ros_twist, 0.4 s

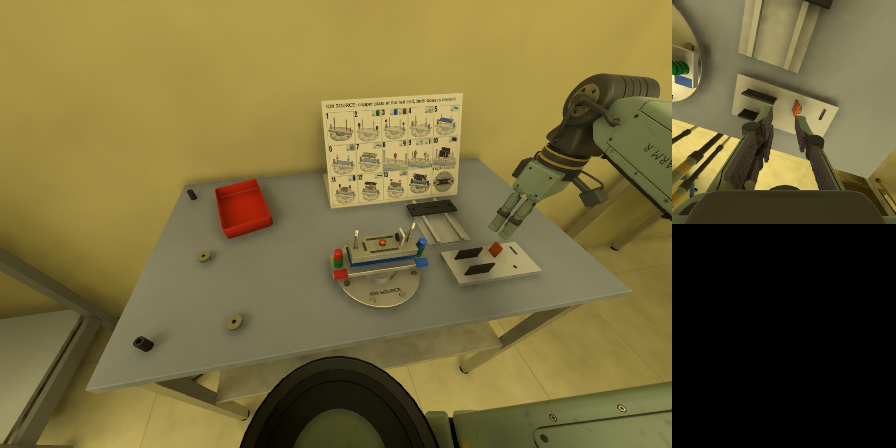R 600 -361 970, -3 7 -100, 48 -87 -7, 28. Base. Head 2 45. Camera 237 2 1329, 70 2 -71, 3 -100 0

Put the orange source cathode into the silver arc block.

twist: {linear: {x: 0.009, y: -0.052, z: -0.056}, angular: {x: 0.03, y: 0.01, z: -0.62}}
gripper: {position: 0.028}
cmd_vel: {linear: {x: 0.000, y: 0.000}, angular: {z: 0.000}}
head: {pan: 0.00, tilt: 0.00}
